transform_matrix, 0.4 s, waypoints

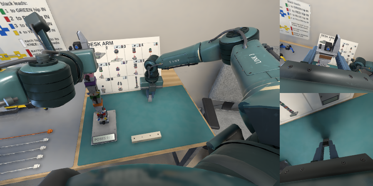R 501 -337 41, 1 -1 -100, -40 -92 0, 17. L 489 -62 374, 91 -32 -26, -32 -95 3, 57. Base. Head -30 45. Camera 100 -41 559, 61 -35 -71, -50 -87 0
right matrix: 0.915 -0.403 0.012 0.501 -0.403 -0.915 -0.008 -0.337 0.015 0.003 -1.000 0.041; gripper: 0.017
left matrix: 0.257 -0.321 0.912 0.489 -0.061 -0.947 -0.316 -0.062 0.964 0.025 -0.263 0.374; gripper: 0.057
base: 0.000 0.000 0.000
head: -0.523 0.786

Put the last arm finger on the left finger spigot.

right matrix: 0.872 -0.490 0.012 0.500 -0.490 -0.872 -0.010 -0.335 0.015 0.003 -1.000 0.095; gripper: 0.000
left matrix: 0.259 -0.321 0.911 0.489 -0.060 -0.947 -0.316 -0.063 0.964 0.027 -0.264 0.374; gripper: 0.047
head: -0.520 0.786
